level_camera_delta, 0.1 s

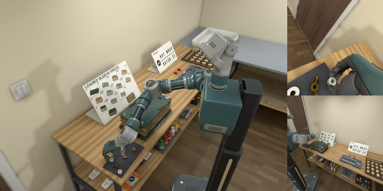R -186 1035 749, 0 100 0, -100 0 8, 15, tips 14 29 125, 24 58 126, 7 60 126, -10 41 65, -21 39 59. Base. Camera 1062, 0 61 79, 100 0 0

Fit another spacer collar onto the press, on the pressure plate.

R504469516500500500485t501513496i499497498m499493498r500500497l501500497
